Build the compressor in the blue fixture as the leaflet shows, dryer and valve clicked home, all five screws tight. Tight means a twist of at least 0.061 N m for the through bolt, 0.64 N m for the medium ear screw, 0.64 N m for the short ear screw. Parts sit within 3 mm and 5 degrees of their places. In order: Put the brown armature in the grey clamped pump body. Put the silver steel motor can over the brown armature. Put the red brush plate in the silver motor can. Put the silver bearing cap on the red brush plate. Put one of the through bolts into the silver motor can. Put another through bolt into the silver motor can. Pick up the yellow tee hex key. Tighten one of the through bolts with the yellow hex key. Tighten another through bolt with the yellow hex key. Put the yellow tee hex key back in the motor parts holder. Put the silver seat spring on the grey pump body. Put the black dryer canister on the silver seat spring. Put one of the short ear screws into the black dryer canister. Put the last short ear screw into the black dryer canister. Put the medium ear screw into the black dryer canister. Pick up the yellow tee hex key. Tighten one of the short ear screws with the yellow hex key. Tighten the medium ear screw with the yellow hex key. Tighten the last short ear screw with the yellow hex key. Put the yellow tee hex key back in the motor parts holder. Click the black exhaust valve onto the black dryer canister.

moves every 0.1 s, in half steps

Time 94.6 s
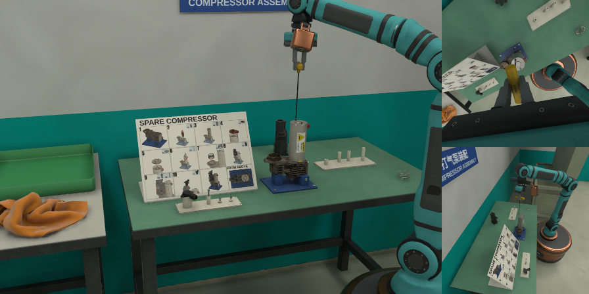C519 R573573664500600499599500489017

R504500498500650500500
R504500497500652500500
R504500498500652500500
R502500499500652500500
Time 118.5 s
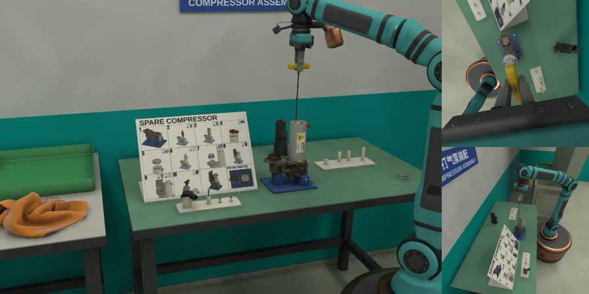C519 R573574665500600500494500600017

R502498498500580498500
R504494500
R504488499
R504486499500476500500
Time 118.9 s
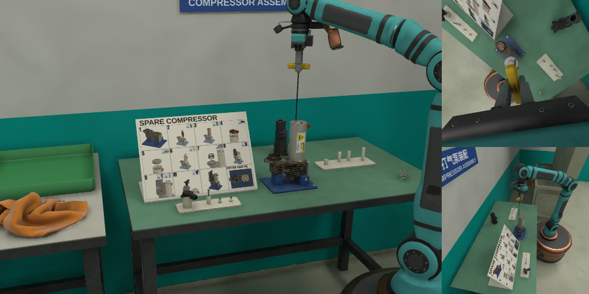C519 R573574665501600499528500596017

R501486498500430500500
R501490498500388500500
R500496498500362500500
R500496498502354500500
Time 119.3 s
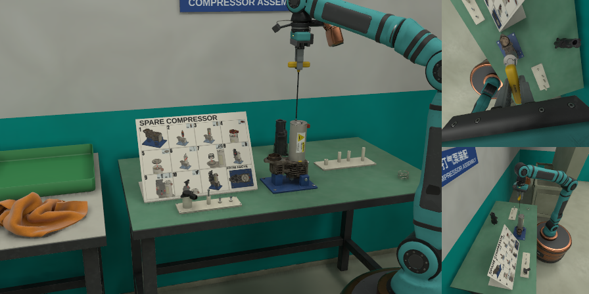C519 R573572665501600499483501599017

R500496498502350500500
R501496496502350501500
R502498497500348500500
R503498497500348500500
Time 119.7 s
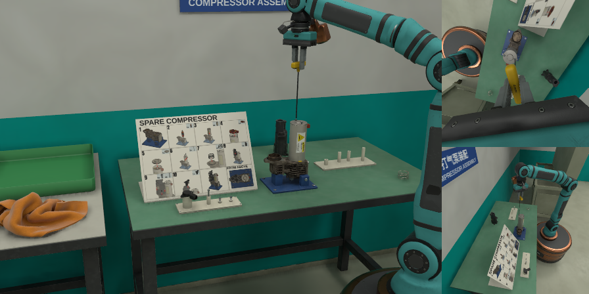C519 R572572665501600500418501557017

R503498498500348500500
R503498497501350502500
R504496497500350502500
R502496498500350502500
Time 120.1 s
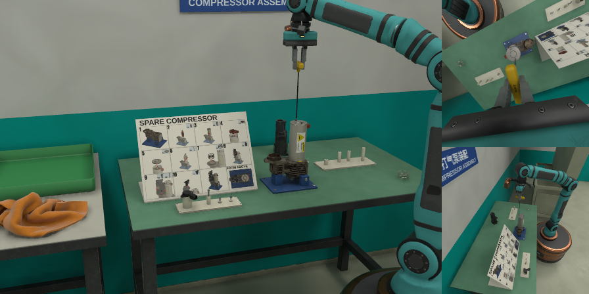C519 R572572664501600501402501480017

R502496498500348500500
R503498499500348500500
R504498498500348500500
R504498499499348501500
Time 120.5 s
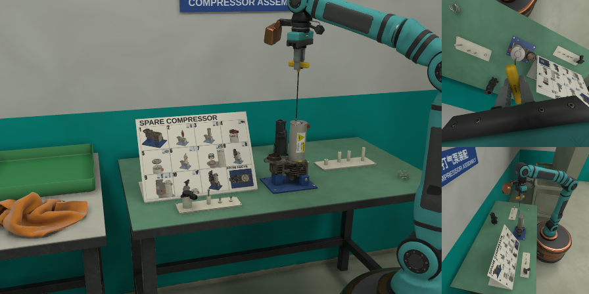C519 R572572664500600501447501415017

R503498498498348501500
R504498499498348501500
R504498499500348500500
R504496500500348500500
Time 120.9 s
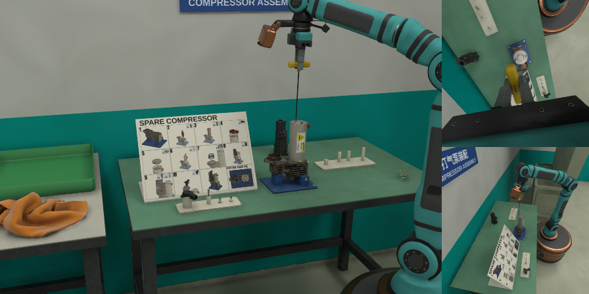C519 R573572664499600500515500401017

R502496499500348500500
R503496499500350500500
R503498500498350499500
R503498500499350498500
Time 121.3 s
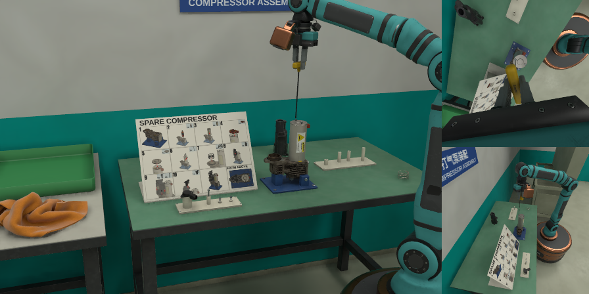C519 R573572664499600500582501443017

R503500501499348498500
R502500499500362500500
R502500500500402500500
hold
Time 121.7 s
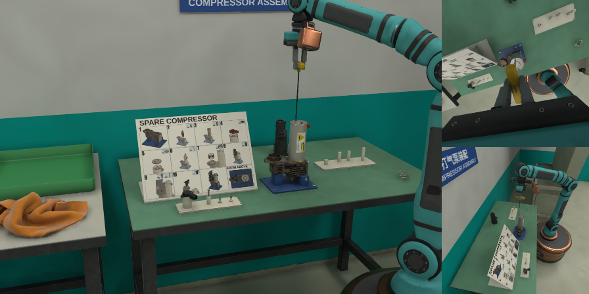C519 R573572665500600499597501523017

R502498499500478498500
hold
hold
hold
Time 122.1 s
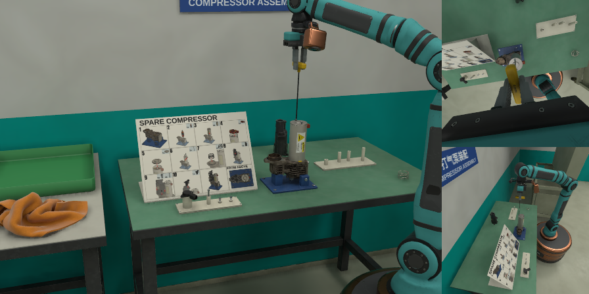C519 R573572665501600499595500532017

R501498498
hold
hold
R498498499
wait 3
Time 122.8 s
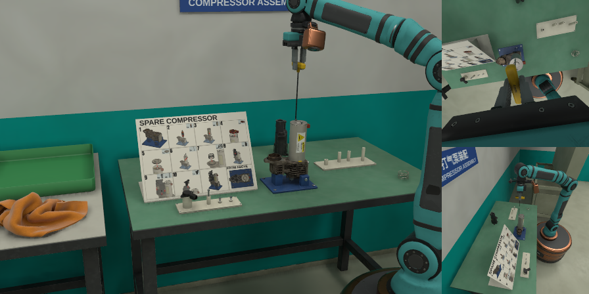C519 R572573665501600499595500532017

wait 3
R503502497
R503508497
hold
R501504498
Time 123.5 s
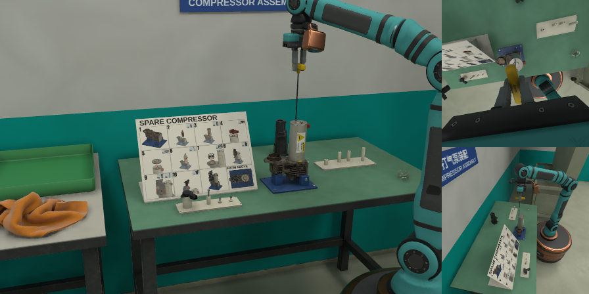C519 R572574664501600499595499532017

R501500498499500502500
hold
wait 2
R504500499499544502500
R507500498499590502500
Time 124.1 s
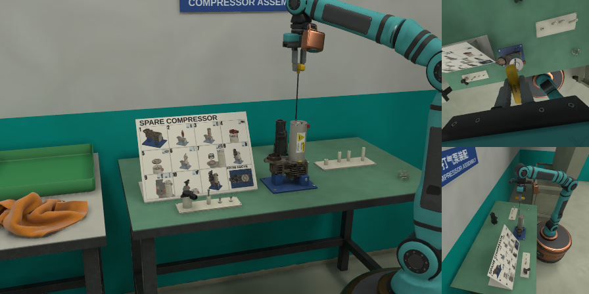C519 R572574664501600499597500524017

R507500498499628502500
R507500497500644500500
R504500498500650500500
R503500497500652500500
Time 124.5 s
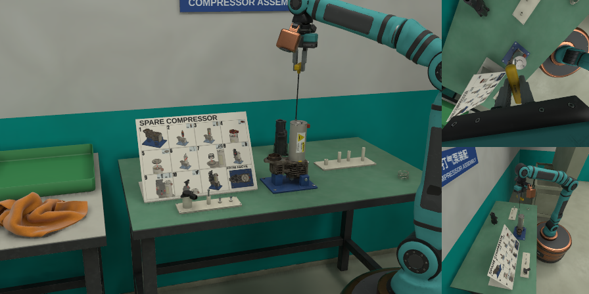C519 R573574664499600499587500451017

R503500497500652500500
R503500498500652500500
R501500499500652500500
R501500498500652500500
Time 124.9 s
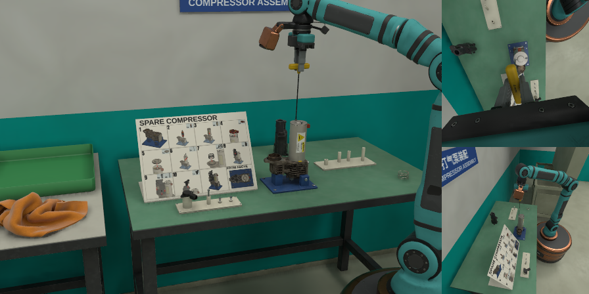C519 R573574664499600500525500403017

R501500498500652500500
R502500498500652500500
R502500498500652500500
R502500499500652500500
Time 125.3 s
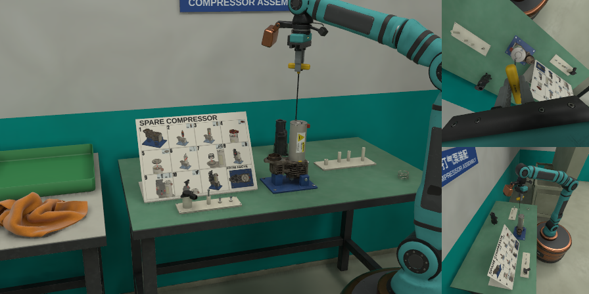C519 R573574664499600500447500415017

R502500499499650498500
R502500499499650498500
R501500498500650497500
R501500498501652498500
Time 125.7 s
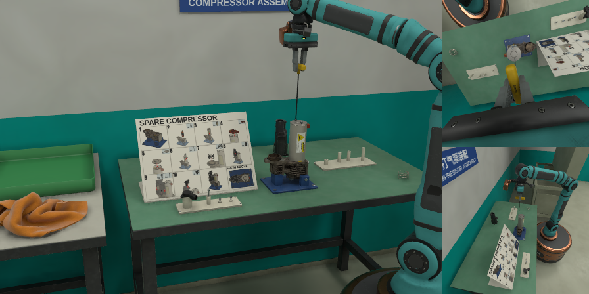C519 R573574664499600501405499470017

R501500498501652498500
R502500500500652498500
R502500500500652498500
R502500499499652498500
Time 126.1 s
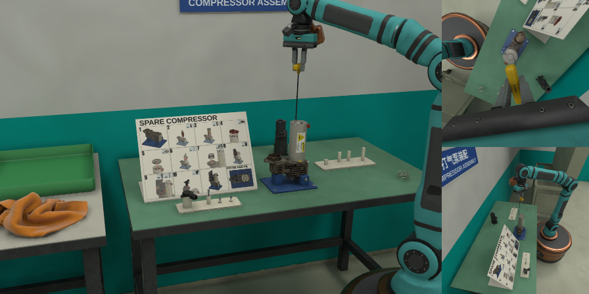C519 R572574665500600501418500557017

R503500501499652498500
R503500500500652500500
R503500500500652500500
R503500499500650500500
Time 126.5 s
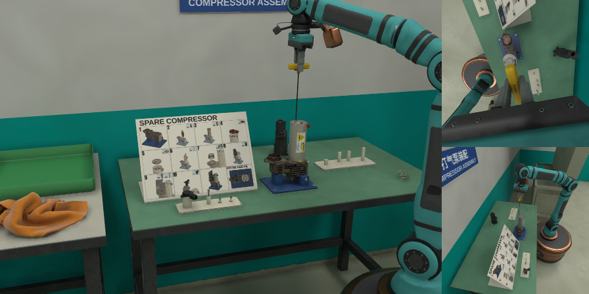C519 R573574665501600500485500599017

R504498499500622500500
R504498500498580500500
R504494499
R502488500
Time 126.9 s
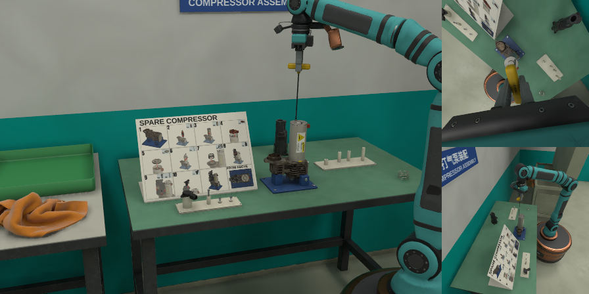C519 R573574665500600499528501596017

R501486498500476500500
R501484498500426500500
R501484496500382500500
R500492498500358500500
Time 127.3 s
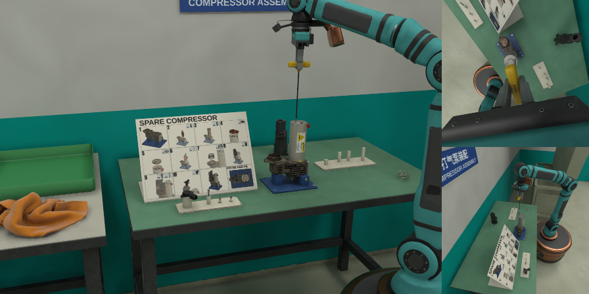C519 R573572665501600499501501600017

R500498498502348500500
R500498498502346502500
R502498496501344503500
R502498497502344501500
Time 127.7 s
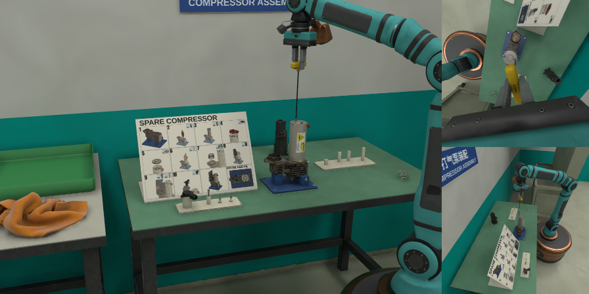C519 R572572665501600500428501569017

R501498499501342501500
R502498496501342502500
R503500497501354502500
R502500498500394500500
